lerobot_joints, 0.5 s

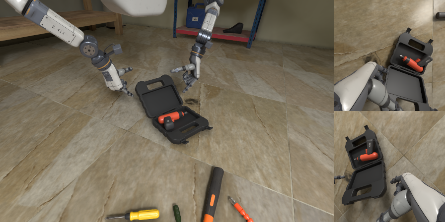R joints 12 71 -90 118 30 -19 124, 123 -121 152, -31 83 -46, 45 -29 -84, 70, tips 15 -12 123, 16 102 125, 6 44 75, -10 40 66, -22 39 59. L joints 6 55 -64 110 49 -42 106, 213 84 136, -30 -81 -51, -43 -36 83, 69, tips 15 12 123, 16 -101 125, 6 -44 74, -10 -40 66, -21 -39 60. Torso joints 17. Camera 763 -429 490, -64 51 -57, 61 79 2
{"right_j1.pos": 12.0, "right_j2.pos": 71.2, "right_j3.pos": -89.6, "right_j4.pos": 117.7, "right_j5.pos": 29.9, "right_j6.pos": -19.3, "right_j7.pos": 124.2, "right_grip.pos": 73, "right_thumb_x.pos": 14.6, "right_thumb_y.pos": -12.3, "right_thumb_z.pos": 122.9, "right_index_x.pos": 15.7, "right_index_y.pos": 102.5, "right_index_z.pos": 124.7, "right_middle_x.pos": 6.0, "right_middle_y.pos": 43.6, "right_middle_z.pos": 74.7, "right_ring_x.pos": -9.9, "right_ring_y.pos": 40.1, "right_ring_z.pos": 66.4, "right_little_x.pos": -21.7, "right_little_y.pos": 38.7, "right_little_z.pos": 59.3, "left_j1.pos": 6.3, "left_j2.pos": 54.9, "left_j3.pos": -63.7, "left_j4.pos": 109.6, "left_j5.pos": 49.2, "left_j6.pos": -42.3, "left_j7.pos": 105.6, "left_grip.pos": 72, "left_thumb_x.pos": 15.1, "left_thumb_y.pos": 11.9, "left_thumb_z.pos": 123.1, "left_index_x.pos": 15.5, "left_index_y.pos": -100.5, "left_index_z.pos": 125.4, "left_middle_x.pos": 6.0, "left_middle_y.pos": -43.8, "left_middle_z.pos": 73.9, "left_ring_x.pos": -9.8, "left_ring_y.pos": -40.0, "left_ring_z.pos": 66.0, "left_little_x.pos": -21.4, "left_little_y.pos": -39.1, "left_little_z.pos": 59.8, "t1.pos": 17.5}

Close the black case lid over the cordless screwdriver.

{"right_j1.pos": 12.1, "right_j2.pos": 71.3, "right_j3.pos": -89.7, "right_j4.pos": 117.8, "right_j5.pos": 30.1, "right_j6.pos": -19.4, "right_j7.pos": 124.0, "right_grip.pos": 75, "right_thumb_x.pos": 14.6, "right_thumb_y.pos": -12.5, "right_thumb_z.pos": 123.2, "right_index_x.pos": 15.3, "right_index_y.pos": 105.1, "right_index_z.pos": 123.8, "right_middle_x.pos": 5.8, "right_middle_y.pos": 43.4, "right_middle_z.pos": 74.4, "right_ring_x.pos": -10.2, "right_ring_y.pos": 40.3, "right_ring_z.pos": 66.2, "right_little_x.pos": -21.5, "right_little_y.pos": 38.8, "right_little_z.pos": 59.3, "left_j1.pos": 19.7, "left_j2.pos": 32.9, "left_j3.pos": -65.0, "left_j4.pos": 90.8, "left_j5.pos": 50.5, "left_j6.pos": -52.2, "left_j7.pos": 104.5, "left_grip.pos": 74, "left_thumb_x.pos": 14.9, "left_thumb_y.pos": 11.9, "left_thumb_z.pos": 123.1, "left_index_x.pos": 15.2, "left_index_y.pos": -105.3, "left_index_z.pos": 123.8, "left_middle_x.pos": 6.0, "left_middle_y.pos": -43.8, "left_middle_z.pos": 74.0, "left_ring_x.pos": -9.8, "left_ring_y.pos": -40.0, "left_ring_z.pos": 65.5, "left_little_x.pos": -21.2, "left_little_y.pos": -39.1, "left_little_z.pos": 59.4, "t1.pos": 17.0}
